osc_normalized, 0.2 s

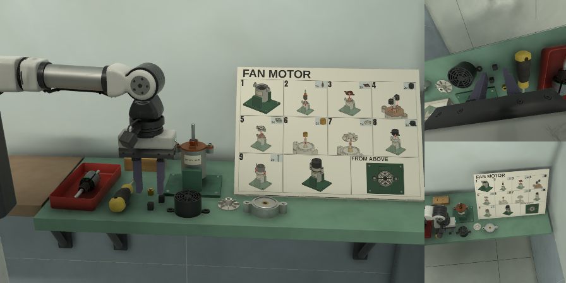R 582 -244 52, -1 0 -100, 1 100 0, 34. Camera -285 -422 472, 94 5 -34, 6 -100 0

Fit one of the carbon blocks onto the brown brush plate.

[0.000, 0.000, 0.000, 0.000, 0.000, 0.000, 0.46]
